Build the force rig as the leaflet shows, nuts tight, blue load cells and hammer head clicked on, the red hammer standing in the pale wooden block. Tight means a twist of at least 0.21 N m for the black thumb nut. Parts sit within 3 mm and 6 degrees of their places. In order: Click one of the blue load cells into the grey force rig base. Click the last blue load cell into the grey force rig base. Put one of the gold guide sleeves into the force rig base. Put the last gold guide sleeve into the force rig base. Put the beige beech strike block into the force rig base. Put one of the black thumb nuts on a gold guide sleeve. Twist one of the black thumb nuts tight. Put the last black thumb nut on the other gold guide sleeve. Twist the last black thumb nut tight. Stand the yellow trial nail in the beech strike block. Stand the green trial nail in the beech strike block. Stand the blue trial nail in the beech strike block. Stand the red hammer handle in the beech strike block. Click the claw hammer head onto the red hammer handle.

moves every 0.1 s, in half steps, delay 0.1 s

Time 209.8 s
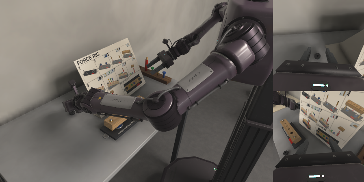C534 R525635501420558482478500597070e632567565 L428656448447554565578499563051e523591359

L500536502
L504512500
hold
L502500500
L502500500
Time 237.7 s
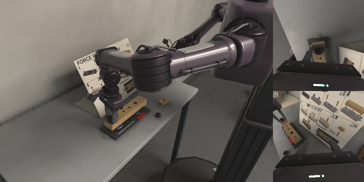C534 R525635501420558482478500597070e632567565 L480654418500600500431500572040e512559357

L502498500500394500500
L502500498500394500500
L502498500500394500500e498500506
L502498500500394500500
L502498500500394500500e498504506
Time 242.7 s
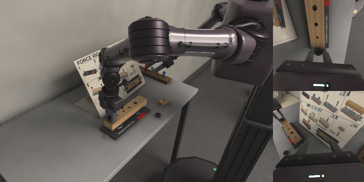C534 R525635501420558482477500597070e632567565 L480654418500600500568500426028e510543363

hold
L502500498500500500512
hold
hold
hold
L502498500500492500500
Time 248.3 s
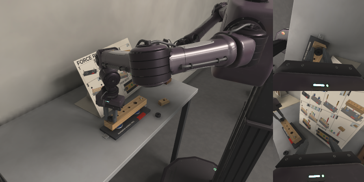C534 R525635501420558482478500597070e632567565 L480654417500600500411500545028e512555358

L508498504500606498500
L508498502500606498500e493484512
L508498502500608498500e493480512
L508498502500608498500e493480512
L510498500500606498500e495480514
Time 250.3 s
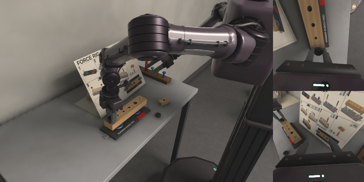C534 R525635501420558482477500597070e632567565 L480654418500600500559500419028e510542364

L502498498500498500512
hold
hold
hold
L502498498500494500500
L502500498500458500500
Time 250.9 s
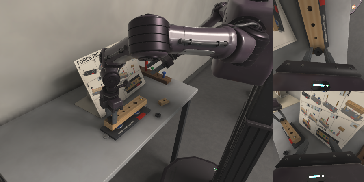C534 R525635501420558482477500597070e632567565 L480654418500600500560500420040e510542364

L502500500500418500500e498516502
L502498500500402500500
L502498498500398500500
L502500498500398500500
L502498498500398500500
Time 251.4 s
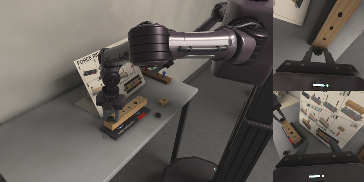C534 R525635501420558482477500597070e632567565 L480654418500600500597500477040e510546361

L502498500500400500500
L500498500500400500500e500512500
L502500500500398500500
L502498500500398500500
L502498498498398500500
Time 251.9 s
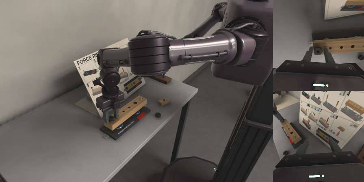C534 R525635501420558482478500597070e632567565 L480654418500600501567499574040e511550359

L500498498498398500500
L502500498500398500500
L502500500500400500500e502512498
L502498500500400500500
L502498500500398500500
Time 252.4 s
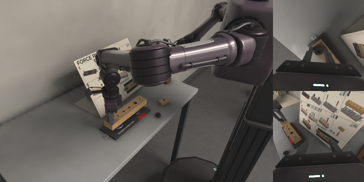C534 R525635501420558482478500597070e632567565 L480654418501600500487500599040e512555358

L502500498498398500500
L502498498498400500500
L502498500500400500500e500510502
L502500498500398500500
L502498500500398500500
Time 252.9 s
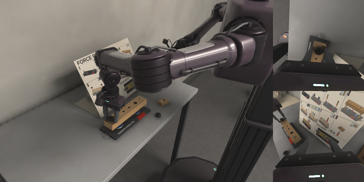C534 R525635501420558482477500597070e632567565 L480654418500600500407500537040e512559357

L502498498500398500500
L502500498500398500500e500508502
L502500500498398500500
L502498500498400500500e496494508
L502498500500406500500
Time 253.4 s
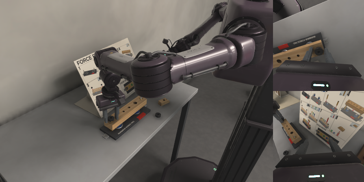C534 R525635501420558482478500597070e632567565 L480654418500600500417500444040e513562356

L502498500500442500500
L502500498500480500500
hold
L502498498500500500460
hold
hold
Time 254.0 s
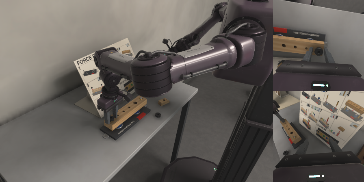C534 R525635501420558482478500597070e632567565 L480654418500600500442500419040e513562356

hold
hold
hold
L504498502502508500500
L504498502502542500500
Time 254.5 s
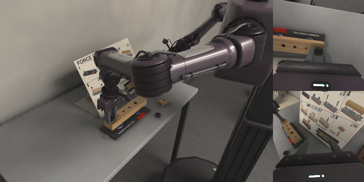C534 R525635501420558482477500597070e632567565 L480654417500600500441500419028e513562356

L504498502500580500500
L504498502500598500500e496484506
L504498502502602500500
L504498502502602500500
L504498502502602500500
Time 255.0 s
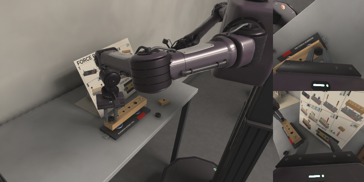C534 R525635501420558482477500597070e632567565 L480654417500600500401500483028e512559357

L506498502500602500500e493484512
L506498502500602500500
L506498502500602500500
L506498502500602498500
L508498502500602498500e495482512
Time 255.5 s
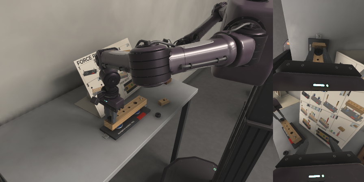C534 R525635501420558482477500597070e632567565 L480654417500600500429500571028e512555358

L508498502500602498500
L508498502500602498500
L508498500500596498500
L508498500500560498500
L508498500500522498500
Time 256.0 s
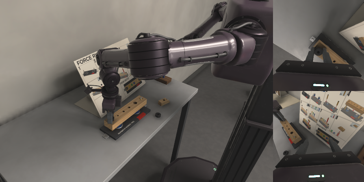C534 R525635501420558482477500597070e632566565 L479654418500600500511500599028e511552359

hold
hold
L508498500500528498500
L508498500500556498500
L508498500500566498500e495484514
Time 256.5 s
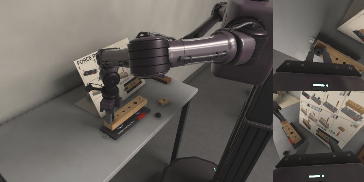C534 R525635501420558482477500597070e632566565 L479654418500600500528500596028e511551359

L508498500500568500500
L508498498500568500500
L508498498500568500500
L508498498498568500500
L508498498498570500500
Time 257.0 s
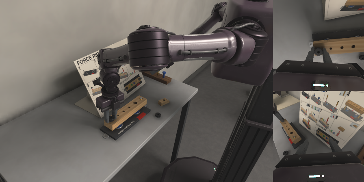C534 R525635501420558482478500597070e632567565 L480654418500600501575500566028e511547360

L506498498500570498500
L506498498500570498500
L506498498500570500500e498500508
L506498498500566500500
L506498500500544500500
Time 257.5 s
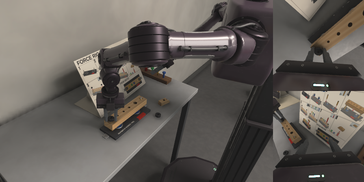C534 R525635501420558482477500597070e632567565 L480654418500600500600500504029e510545361

hold
L506498500
hold
L502498500500500500500
hold
hold
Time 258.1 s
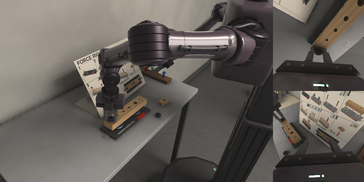C534 R525635501420558482477500597070e632567565 L480654418500600500600500492029e510545362

hold
L502498500500500500514
hold
hold
hold
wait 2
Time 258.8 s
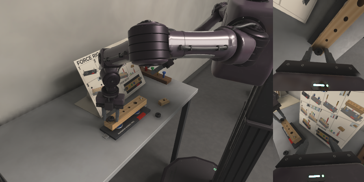C534 R525635501420558482478500597070e632567565 L480654418500600500600500492043e510545362

R502500496500500500481 L502496498500500500527
R505508478508496496500 L502474498500498502500
R508518452517490489500 L502448496502492506500
R511520442521484485500 L499444486504482510500
R511520444525482483500 L493454474505474516500
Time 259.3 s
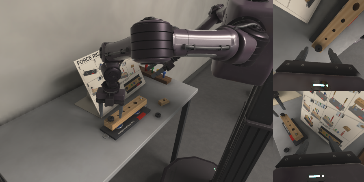C534 R525637496423562482474495596070e628569565 L480649418498600501600502495070e512543359

R510518448525482483500 L489470467507470518500e527512445
R510516454525480481500 L490482463507470518500
R510516458525478481500 L490488463509470518500
R510516460523478481500 L489486467511470521500
R512516460521478481500 L492488466511470519500
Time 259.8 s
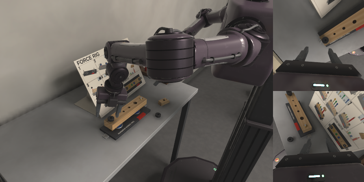C534 R528642483437577485454479587051e609576562 L477641409481598505596518522070e520544344

R512514462521478481500 L491488468513470519500
R512516464521476481500 L491488470513470519500
R512514464519476479500 L491488470515470519500
R514514465519474479500 L491488470517472517500
R514514465517474481500e422482448 L491488470517472517500
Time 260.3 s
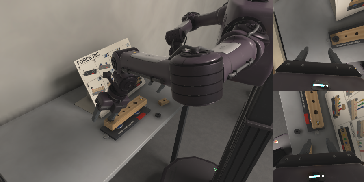C534 R530646471457590490431475567051e585580551 L473638399460591509579529554070e531548331

R512514462515474481500e424470448 L491488472517472517500
R512512462515474479500e428466447 L493488472519474517500
R514512463513474479500e437466443 L491488472521474517500
R514512461513472479500e443466443 L491486470521474517500
R514514459511472478500e449470442 L493486470521476517500
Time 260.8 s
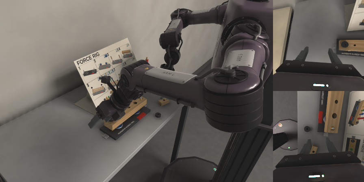C534 R533651460477597495412482544051e566573536 L470635391444582512557528578070e546553321

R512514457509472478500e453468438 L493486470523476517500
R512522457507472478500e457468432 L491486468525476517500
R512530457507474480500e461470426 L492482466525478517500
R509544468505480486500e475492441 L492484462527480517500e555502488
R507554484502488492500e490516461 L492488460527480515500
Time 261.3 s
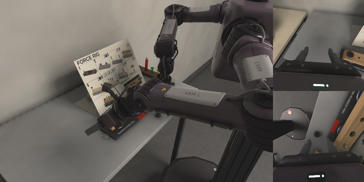C534 R536656449496600499402496521051e553564518 L468631382430570515536517592070e562557315

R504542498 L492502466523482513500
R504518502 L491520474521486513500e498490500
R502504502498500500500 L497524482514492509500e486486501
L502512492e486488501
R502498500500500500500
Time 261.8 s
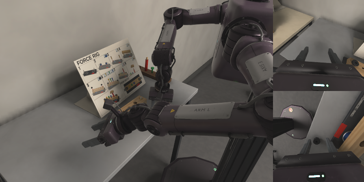C534 R536665447500600500401500515051e552567513 L465634373420558517521500598070e568555314

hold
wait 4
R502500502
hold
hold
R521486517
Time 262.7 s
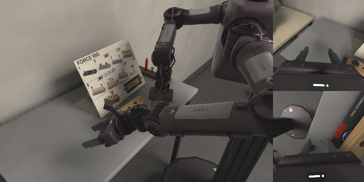C534 R536665447500600500401500515051e552567513 L465634373420558517521500598070e567554314

R539474532
R548470542e508464538
R550476542e508460536
R535504528
R517532513
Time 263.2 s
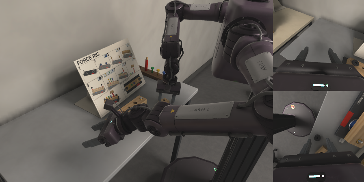C534 R545660455500600500401500515051e554561522 L465634374420558517521500598070e567554314

R506530504
hold
R502502500
hold
hold
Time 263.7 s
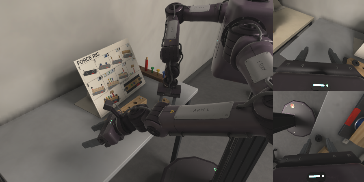C534 R547665457500600500401500515051e555563523 L465634373420558517521500598070e567554314

hold
R502514502
R504530502
R504532500
R502526500
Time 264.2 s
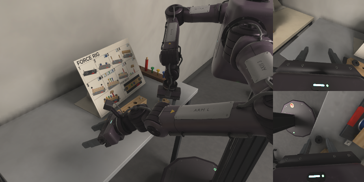C534 R547669457500600500401500515051e555565522 L465634373420558517521500598070e567554314

hold
hold
R502500502
R502500502500500500460
R504500500500500500460
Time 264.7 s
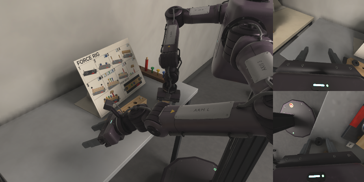C534 R547672457500600500401500515051e555567522 L465634373420558517521500598070e567554314

R502498500500500502460
hold
R502498502500500500500
R504498502500500500463
hold
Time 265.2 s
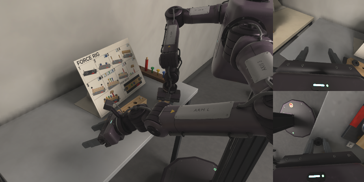C534 R547672457500600500401500515029e555567522 L465634373420558517521500598070e567554314

R502500500
hold
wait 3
R500476502500498500500
R496450502500496500500
R478436505500490500500
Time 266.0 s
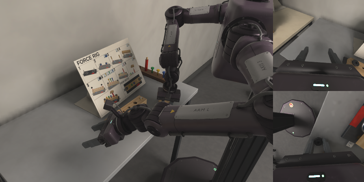C534 R547670457500600500401500515029e555566522 L465634373420558517521500598070e567554314

R456434508500484500500
R436436509500480500500
R425442511500478500500
R423444513500476500500
R423444513500476500500
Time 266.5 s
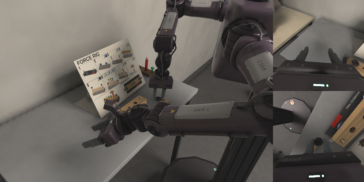C534 R533653459500600500400500499029e554554523 L465634373420558517521500598070e567554314

R425452511500478500500
R430468509500482500500
R454506508500488502500
R482538505
R498534502
